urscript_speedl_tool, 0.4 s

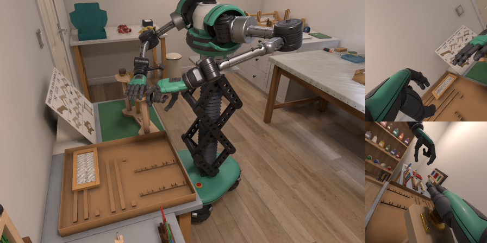R -181 549 1002, 3 89 -46, -3 -46 -89, 30, tips 55 104 74, 27 144 97, 4 154 101, -17 145 98, -40 124 85. L -85 442 795, -39 92 2, 92 39 -1, 44, tips 15 -17 125, 24 -77 126, 6 -77 126, -10 -40 66, -21 -39 59. Base. Camera 750, 0 54 84, 100 0 0

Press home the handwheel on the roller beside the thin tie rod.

speedl(in_tool([0.008, 0.031, -0.047, 0.00, 0.02, 0.00]), a=5) # right
rq_move(176) # right
set_thumb([-0.003, 0.001, 0.002]) # right
set_index([0.000, 0.000, 0.000]) # right
set_middle([0.000, 0.000, 0.000]) # right
set_ring([0.000, 0.000, 0.000]) # right
set_little([0.000, 0.000, 0.000]) # right
speedl(in_tool([0.000, 0.000, 0.000, 0.00, 0.00, 0.00]), a=5) # left
rq_move(137) # left
set_thumb([0.000, 0.000, 0.000]) # left
set_index([0.000, 0.000, 0.000]) # left
set_middle([0.000, 0.000, 0.000]) # left
set_ring([0.000, 0.000, 0.000]) # left
set_little([0.000, 0.000, 0.000]) # left
set_base([0.000, 0.000, 0.000])
